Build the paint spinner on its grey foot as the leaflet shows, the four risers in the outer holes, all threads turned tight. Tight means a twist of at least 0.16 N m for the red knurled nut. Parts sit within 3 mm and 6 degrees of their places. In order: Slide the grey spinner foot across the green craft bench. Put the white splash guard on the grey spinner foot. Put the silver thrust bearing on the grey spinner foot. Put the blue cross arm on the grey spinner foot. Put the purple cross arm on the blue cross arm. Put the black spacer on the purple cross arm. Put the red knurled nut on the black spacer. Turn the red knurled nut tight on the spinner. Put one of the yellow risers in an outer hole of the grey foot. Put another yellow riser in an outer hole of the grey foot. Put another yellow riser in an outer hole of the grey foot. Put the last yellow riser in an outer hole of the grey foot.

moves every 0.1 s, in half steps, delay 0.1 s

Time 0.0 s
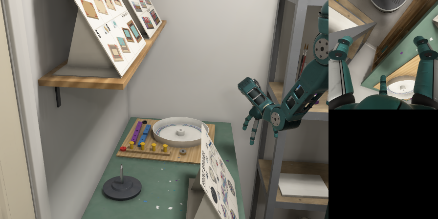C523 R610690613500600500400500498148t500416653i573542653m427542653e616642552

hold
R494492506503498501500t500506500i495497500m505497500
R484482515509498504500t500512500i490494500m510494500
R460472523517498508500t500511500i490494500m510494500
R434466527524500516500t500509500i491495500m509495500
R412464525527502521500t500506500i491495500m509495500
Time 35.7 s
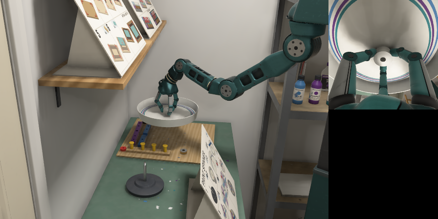C523 R506677647501600501597500474035t500473652i523513651m478513651e573631601

R453484402499464502500i476485486m524485486
R458488399499464502500i476485486m524485486
R463490396498464499500i476485486m524485486
R467492396500464500500i476485486m524485486
R472496395500464500500i476485486m524485486
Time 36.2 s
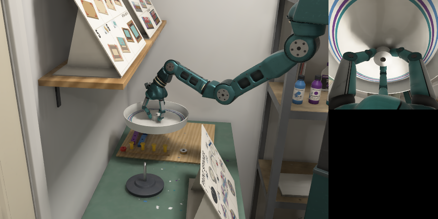C523 R492674618501600500599499510035t500473652i523513651m478513651e566632589

R479500393500464500500i476484486m524484486
R483502392498464499500i476484486m524484486
R489504392498464499500i476484486m524484486
R492506391498464499500i476484486m524484487
R496512392500464500500i476484486m524484487
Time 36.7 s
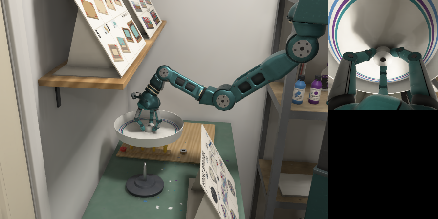C523 R487675593501600501592499539035t500473652i523513651m478513651e564634580

R498518393499466502500i476484486m523484487
R498526397499468502500i476484486m524484486
R497532407498470499500i476484486m524484486
R498538430498476499500i476484486m524484486
R497536457500486500500i476484486m523484486
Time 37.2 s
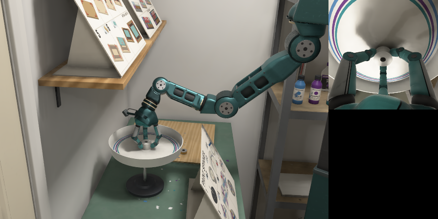C523 R486682563501600501574499567035t500473652i522513651m478513652e563636567

R498526480500494500500i476484486m523484486
R499510496i476484486m523484486
Ri477484486m523484486
Ri477484486m523484486
Ri477484486m523484486
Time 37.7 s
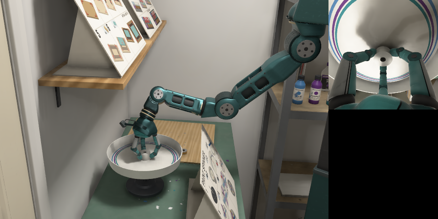C523 R485687560501600501571499570035t500473652i523513651m478513652e563636566

R500498500i477484486m523484486
Ri477484486m523484486
Ri477484486m523484486
Ri477484486m523484486
Ri477484486m523484486
Ri477484486m523484486
Ri477483486m523484486
R502502501i477483486m523484486
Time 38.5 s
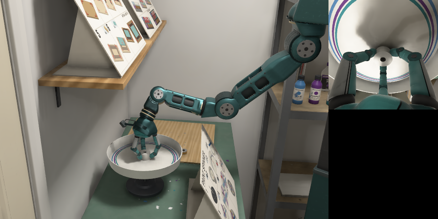C523 R485687560500600501571499570035t500473652i523513651m478513652e563636566

R502510501497500501500i477483486m523484486
R502516501i477483486m523483486
R502516501498500499500i477483485m523483486
R502514501i477483485m523483486
R500514500i477483486m523483486
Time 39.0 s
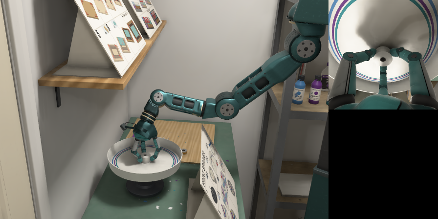C523 R485691560501600499571500570035t500473652i522513651m478513652e563636566

R500512500i477483486m523483486
R500508500i477483486m523483486
Ri477483486m523483486
Ri477483486m523483486
Ri477483486m523483486
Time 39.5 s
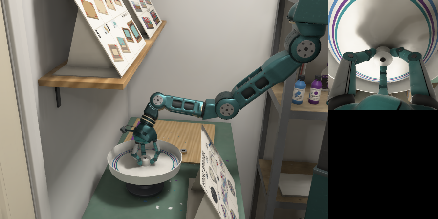C523 R485694560501600499571500570035t500473652i522513651m478513652e563636566

R503498499i477483486m523483486
Ri477483486m523483486
Ri477483486m523483486
Ri477483486m523483486
Ri477483486m523483486
Ri477483486m523483486
R500504500i477483486m523483486
R500518500i477483486m523483486
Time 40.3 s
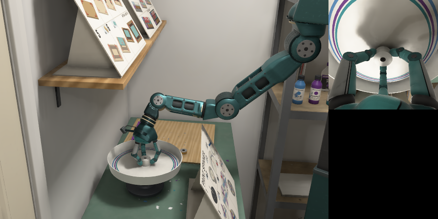C523 R485694560500600499571500570035t500473652i522513651m478513652e564636566

R500532500i477483486m523483486
R502548501i477483486m523483486
R502554501i477483486m523483486
R500556500i477483486m523483486
R500548500i477482486m523482486
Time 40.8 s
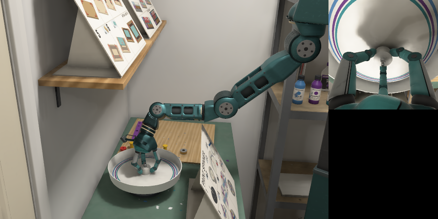C523 R485706560501600499571500570035t500473652i522513651m478513652e562635566

R501534498i478482486m523482486
R502520501i478482486m523482486
R502510501i478482486m522482486
R502504501i478482486m522482486
Ri478482486m522482486
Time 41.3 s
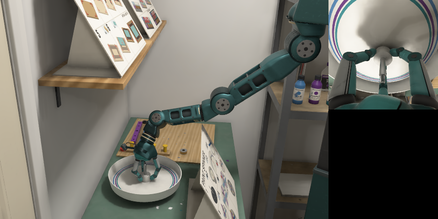C523 R485713560501600499571500570035t500473652i522513651m478513652e559632566

Ri478482486m522482486
Ri478482486m522482486
Ri478482486m522482486
Ri478482486m522482486
Ri478482486m522482486
R501500498t500511496i488490494m512491494
Rt500501500i499500500m501500500
Rt500499500i501500500m499500500
Rt500498500i501501500m499501500
Ri501501500m499501500
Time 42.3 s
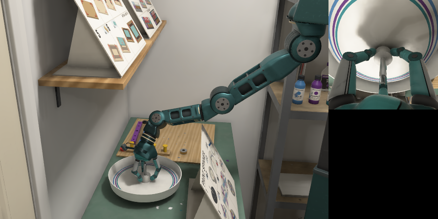C523 R485713560500600499571500570039t500472653i524514652m477514652e559631566

R500500500t500498500i501501500m498501500
Rt500495500i505503500m494503500
Ri506503500
Ri504502500
hold
Rt500499500
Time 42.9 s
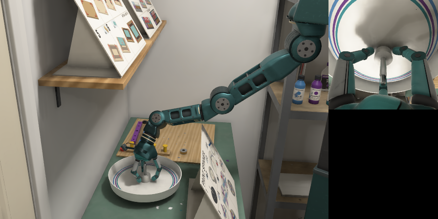C523 R485713560500600499571500570051t500466652i530517652m471517652e559631566

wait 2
R500482500t500496500i503502500m496502500
R500460500
R505434506
R509416511500502500500
R518408529500506500500
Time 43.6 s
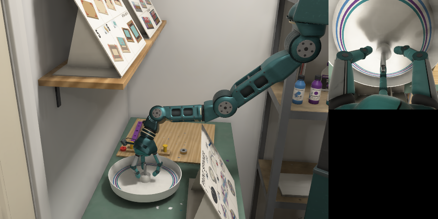C523 R485706560500600499571500570059t500462652i533519652m467519652e562635566

R530410547501510498500
R542430567501514498500
R550456582501518498500
R557484593499520497500
R558502595499522497500
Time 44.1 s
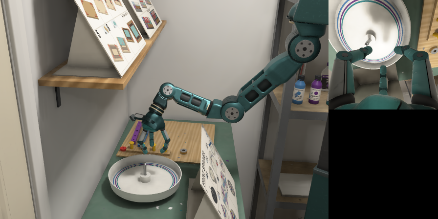C523 R494686573499600500578501563060t500461652i533519652m466519652e571643571

R559518594501520498500
R558528591503520499500
R556538590503520499500
R554542588500520500500
R553548585500518500500
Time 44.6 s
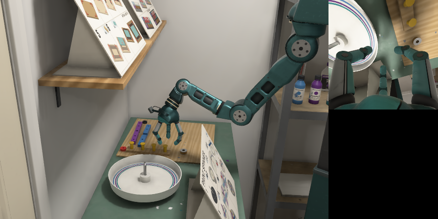C523 R509691598500600500588500547060t500461652i533519652m466519652e583649579

R553552585502518501500
R550554582503518499500
R548556575501518498500
R539548564500514500500
R530540547502510501500
